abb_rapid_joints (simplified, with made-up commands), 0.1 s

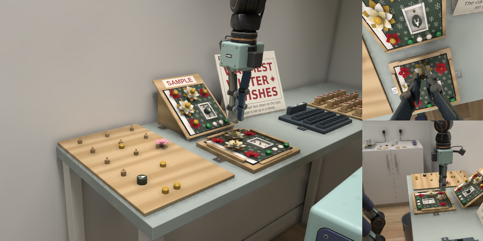R joints 30 44 -2 89 2 47 -29, 502 -286 84, 0 1 -100, -7 -100 -1, 13. Torso joints 372. Base. Camera 1 422 363, 66 -67 -34, -70 -71 4
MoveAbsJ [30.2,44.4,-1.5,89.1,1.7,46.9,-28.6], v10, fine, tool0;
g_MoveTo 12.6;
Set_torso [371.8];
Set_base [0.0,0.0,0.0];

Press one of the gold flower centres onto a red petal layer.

MoveAbsJ [33.9,47.6,-1.6,85.5,1.5,47.0,-32.2], v300, fine, tool0;
g_MoveTo 0.0;
Set_base [-0.1,0.0,0.0];
